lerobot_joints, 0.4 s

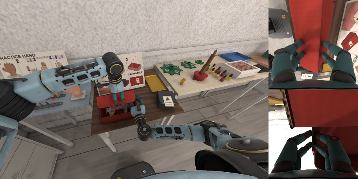R joints 24 41 -75 120 -59 -77 4, 488 -115 133, 100 -4 2, 4 100 2, 0, tips 19 -8 130, 19 6 130, -19 6 131, -19 -7 131. L joints 96 13 -90 88 88 -89 -105, 478 -20 191, 14 0 -99, 99 -2 14, 53, tips 19 33 131, 19 -36 131, -19 -34 131, -19 33 131. Torso joints 684. Base. Head -15 46. Camera 131 -21 586, 67 -18 -72, -26 -97 0
{"right_j1.pos": 24.0, "right_j2.pos": 40.5, "right_j3.pos": -74.9, "right_j4.pos": 120.5, "right_j5.pos": -58.6, "right_j6.pos": -76.6, "right_j7.pos": 4.4, "right_grip.pos": 0, "right_thumb_x.pos": 18.6, "right_thumb_y.pos": -7.5, "right_thumb_z.pos": 130.4, "right_index_x.pos": 18.6, "right_index_y.pos": 5.6, "right_index_z.pos": 130.3, "right_middle_x.pos": -18.6, "right_middle_y.pos": 5.6, "right_middle_z.pos": 131.1, "right_ring_x.pos": -18.6, "right_ring_y.pos": -7.5, "right_ring_z.pos": 130.6, "left_j1.pos": 96.0, "left_j2.pos": 12.6, "left_j3.pos": -90.2, "left_j4.pos": 88.3, "left_j5.pos": 87.9, "left_j6.pos": -89.1, "left_j7.pos": -105.4, "left_grip.pos": 48, "left_thumb_x.pos": 18.5, "left_thumb_y.pos": 33.4, "left_thumb_z.pos": 131.4, "left_index_x.pos": 18.6, "left_index_y.pos": -36.0, "left_index_z.pos": 131.4, "left_middle_x.pos": -18.6, "left_middle_y.pos": -34.1, "left_middle_z.pos": 130.6, "left_ring_x.pos": -18.6, "left_ring_y.pos": 32.8, "left_ring_z.pos": 131.0, "t1.pos": 684.0, "forward.pos": 0.0, "left.pos": 0.0, "turn_left.pos": 0.0, "pan.pos": -14.8, "tilt.pos": 45.7}

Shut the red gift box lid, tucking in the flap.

{"right_j1.pos": 24.0, "right_j2.pos": 40.5, "right_j3.pos": -74.8, "right_j4.pos": 120.5, "right_j5.pos": -58.3, "right_j6.pos": -76.6, "right_j7.pos": 4.4, "right_grip.pos": 15, "right_thumb_x.pos": 18.9, "right_thumb_y.pos": -18.0, "right_thumb_z.pos": 130.4, "right_index_x.pos": 18.6, "right_index_y.pos": 16.4, "right_index_z.pos": 130.5, "right_middle_x.pos": -18.6, "right_middle_y.pos": 18.3, "right_middle_z.pos": 130.8, "right_ring_x.pos": -18.6, "right_ring_y.pos": -18.0, "right_ring_z.pos": 130.6, "left_j1.pos": 96.7, "left_j2.pos": 12.8, "left_j3.pos": -89.5, "left_j4.pos": 89.0, "left_j5.pos": 88.4, "left_j6.pos": -90.0, "left_j7.pos": -104.9, "left_grip.pos": 45, "left_thumb_x.pos": 18.5, "left_thumb_y.pos": 33.4, "left_thumb_z.pos": 131.4, "left_index_x.pos": 18.6, "left_index_y.pos": -33.2, "left_index_z.pos": 130.9, "left_middle_x.pos": -18.6, "left_middle_y.pos": -31.4, "left_middle_z.pos": 130.9, "left_ring_x.pos": -18.6, "left_ring_y.pos": 33.1, "left_ring_z.pos": 131.1, "t1.pos": 683.9, "forward.pos": 0.0, "left.pos": 0.0, "turn_left.pos": 0.0, "pan.pos": -14.7, "tilt.pos": 45.7}
